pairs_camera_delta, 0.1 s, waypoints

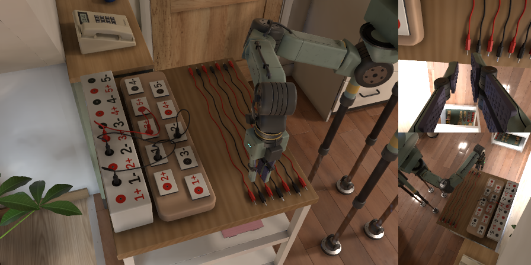R 146 101 978, -5 69 72, 93 -24 29, 18. Base. Camera 920, 4 -66 -75

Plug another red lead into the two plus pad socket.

position x=+5 y=+5 z=+4 rotation rx=-1.0 ry=+2.8 rz=+0.6 | base forward=+0 left=+0 turn_left=+0.0
